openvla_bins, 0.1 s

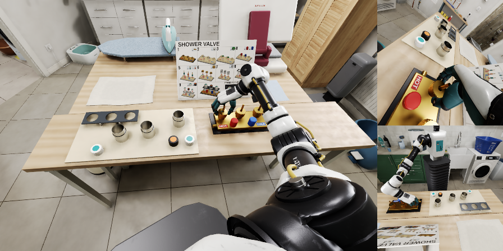R 166 -64 787, -2 63 78, -100 -4 0, 43, tips 15 17 125, 24 76 125, 6 75 126, -10 40 66, -21 39 60. Base. Camera 630, 2 -63 -78

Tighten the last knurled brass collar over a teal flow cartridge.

128 128 128 127 146 150 99 128 129 127 128 124 128 128 125 127 128 128 128 128 128 128 128 128 128
